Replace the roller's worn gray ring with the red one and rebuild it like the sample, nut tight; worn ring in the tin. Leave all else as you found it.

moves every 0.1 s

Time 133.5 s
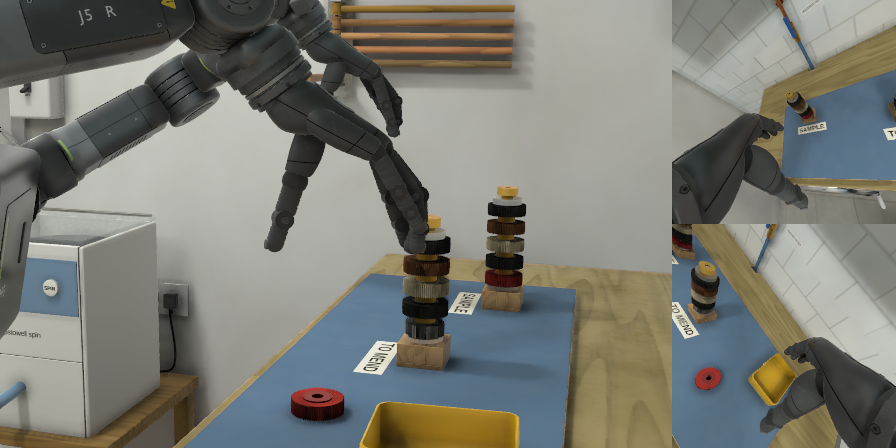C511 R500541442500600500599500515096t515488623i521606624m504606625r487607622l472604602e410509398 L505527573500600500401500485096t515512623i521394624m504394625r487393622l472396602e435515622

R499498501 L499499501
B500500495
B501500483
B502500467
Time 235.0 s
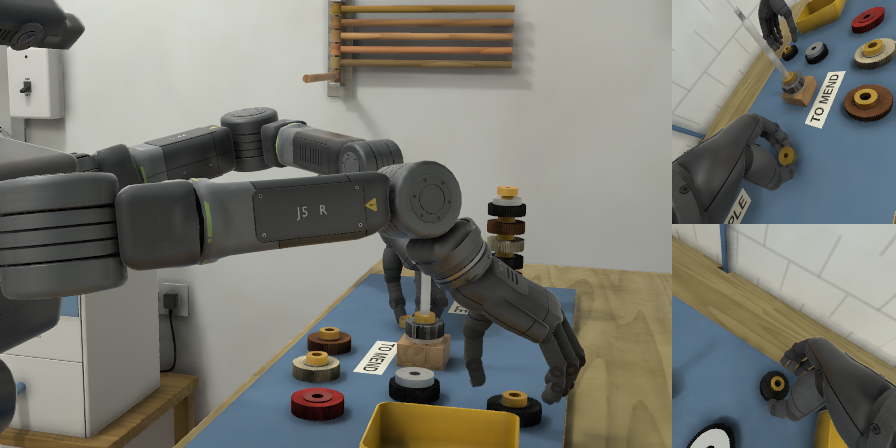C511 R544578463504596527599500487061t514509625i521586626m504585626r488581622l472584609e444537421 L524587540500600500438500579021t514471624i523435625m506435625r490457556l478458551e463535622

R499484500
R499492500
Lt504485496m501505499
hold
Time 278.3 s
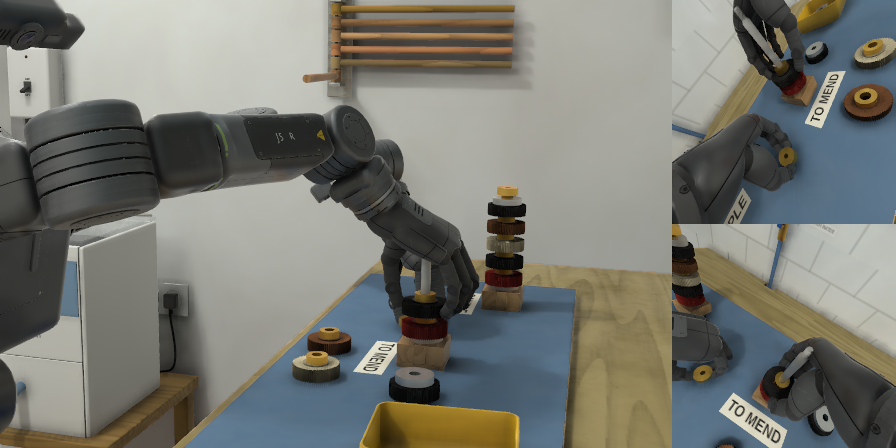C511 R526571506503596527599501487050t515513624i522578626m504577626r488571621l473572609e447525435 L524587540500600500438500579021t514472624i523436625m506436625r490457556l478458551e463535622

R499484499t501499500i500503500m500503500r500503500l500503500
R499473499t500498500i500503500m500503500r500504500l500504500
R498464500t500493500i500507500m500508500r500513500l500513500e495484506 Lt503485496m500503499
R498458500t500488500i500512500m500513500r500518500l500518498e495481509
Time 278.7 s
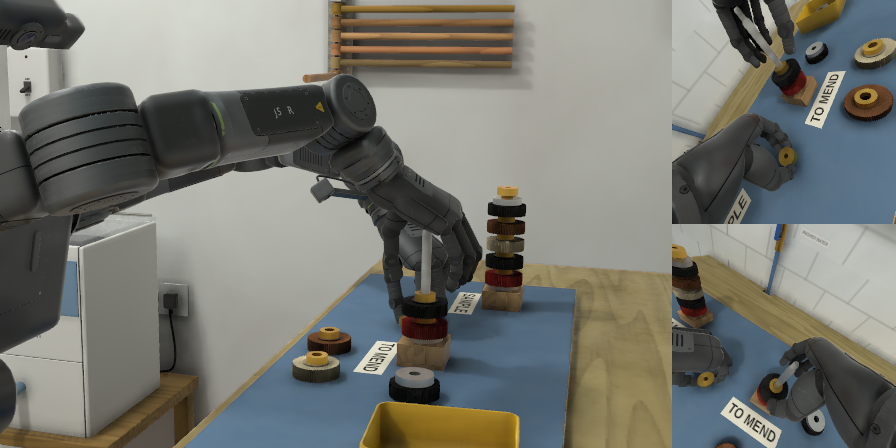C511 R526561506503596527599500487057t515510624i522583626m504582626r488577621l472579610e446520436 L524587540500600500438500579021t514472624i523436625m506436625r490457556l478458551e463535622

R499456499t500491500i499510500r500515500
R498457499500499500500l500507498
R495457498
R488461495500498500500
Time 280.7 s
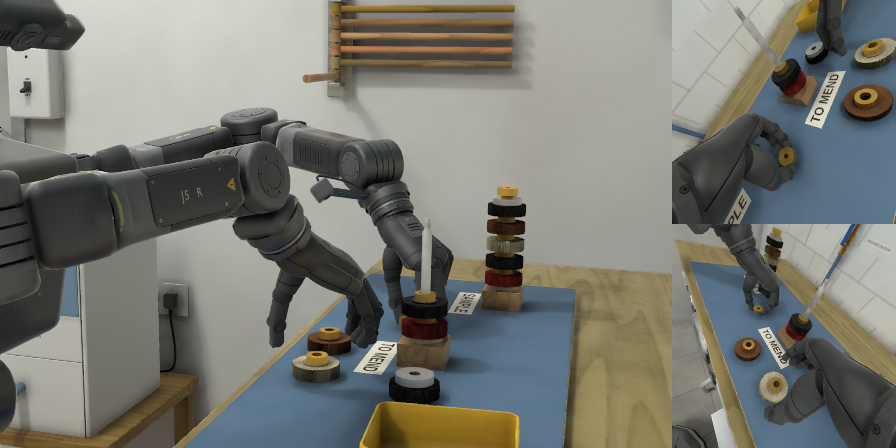C511 R494578492489596525592500538076t515501624i521592626m504592625r488592621l472594607e432535405 L524587540500600500438500579021t514472624i523435625m506436625r490457556l478458551e463535622

hold
R499500499
hold
hold
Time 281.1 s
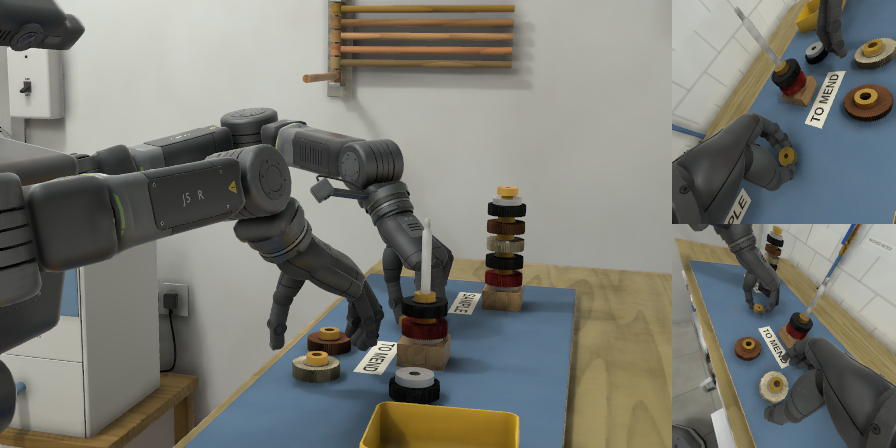C511 R494578492489596525592500538076t515501624i521592626m504592625r488592621l472594607e432535405 L524587540500600500438500579021t514472624i523435625m506436625r490457556l478458551e463535622

hold
R499507500t500506500i500496500m500495500r500494500l500489502
R498514501500499500500t500511500i500490500m500489500r500488500l500483502
R498517501t500512500i500490500m500488500r500487500l500484501
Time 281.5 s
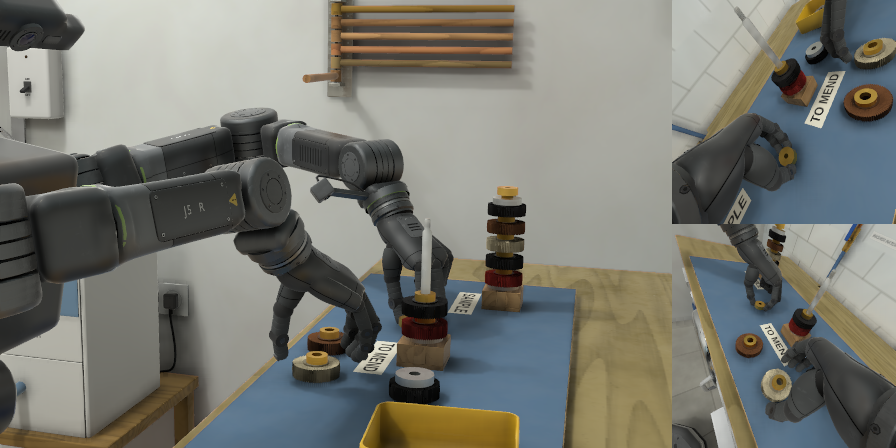C511 R493583493489596525592501539061t515509624i521586626m504585626r488584621l472580609e432537405 L524587540500600500438500579021t514472624i523435625m506436625r490457556l478458551e463535622

R499515500t500511500i500490500m500488500r500488500l500495500
R499509499t500510500i500489500m500493500r500495500l500498500
R499504499t500502500i500495500m500494500r500495500
Ri500499499m501499499
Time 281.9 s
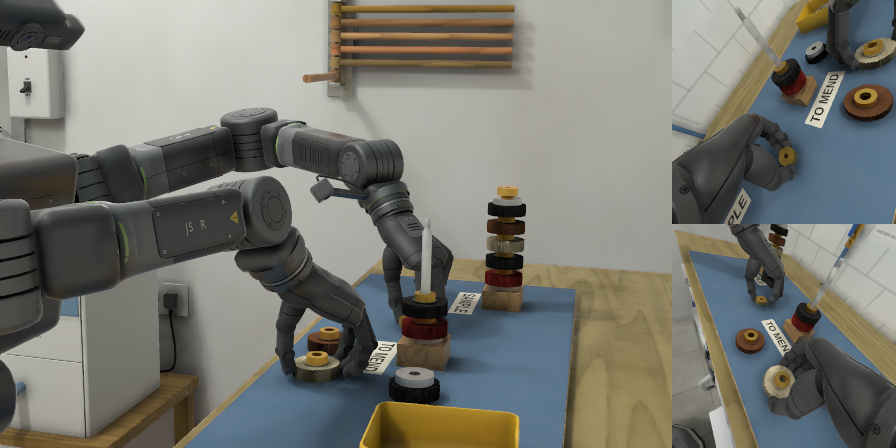C511 R494586493489596525592500539049t515514625i521579626m504577626r488575621l472576609e433540404 L524587540500600500438500579021t514472624i523435625m506436625r490457556l478458551e463535622

Rt500507499i500497499m501498499
Rt501513498i500494499m500497499
Rt501514498i500493499
Rt501514498i500491499m500494499r500498500l500498500
Rr500497500l500497500
R499498499
R499495499t500514498i499491499
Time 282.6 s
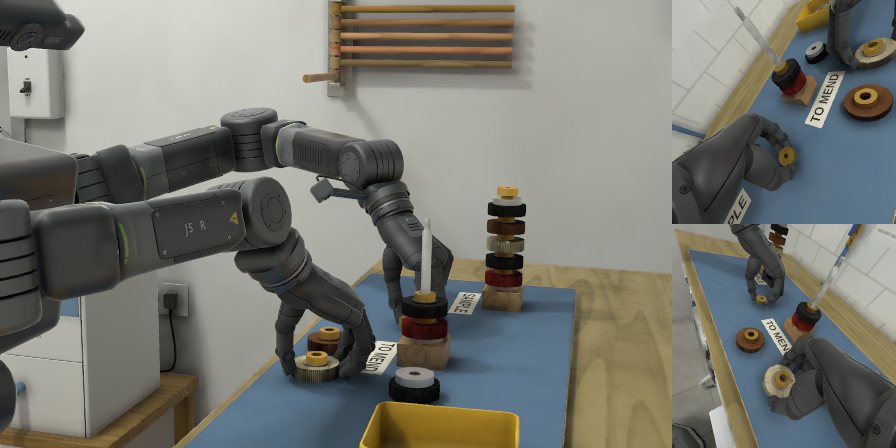C511 R494586493489596525592501539047t515516624i521579625m504577625r488571621l472573609e433540404 L524587540500600500438500579021t514472624i523435625m506436625r490457556l478458551e463535622

R499485500
R499474500
R499465500e498481503
R499460499
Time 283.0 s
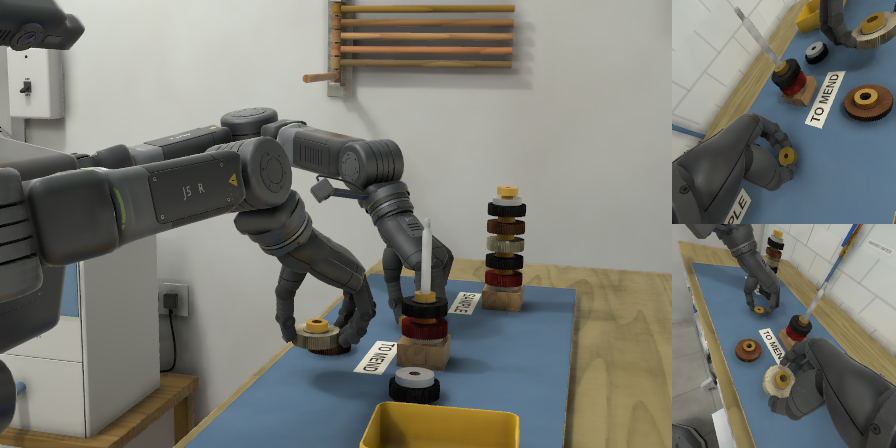C511 R494574493489596525592500539047t515516624i521578625m504577625r488571621l472573609e432535405 L524587540500600500438500579021t514472624i523435625m506436625r490457556l478458551e463535622

R499458500
R499457500
R499457500
R500458499e499481506
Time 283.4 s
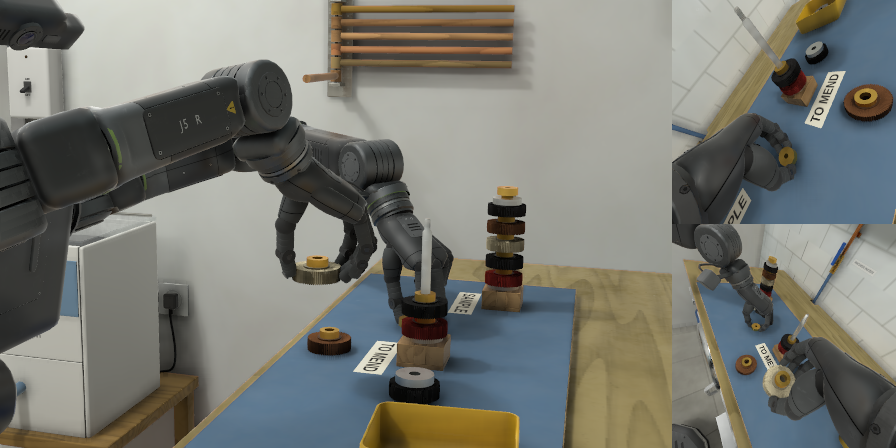C511 R494556493489596525592500539047t515516624i521578625m504577625r488571621l472573609e432527407 L524587540500600500438500579021t514472624i523435625m506436625r490457556l478458551e463535622

R502458500e499480509
R506460503 Lt501485496
R516463507
R526470511
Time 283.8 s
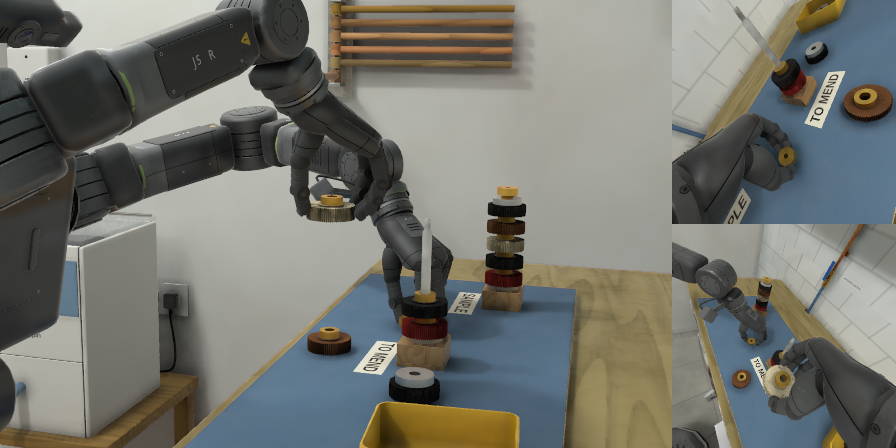C511 R499540495489596525592501539047t515516624i521578625m504577625r488571621l472573609e433519414 L524587540500600500438500579021t514472624i523435625m506436625r490457556l478458551e463534622

R536479515
R542489518
R544496519
R542500517
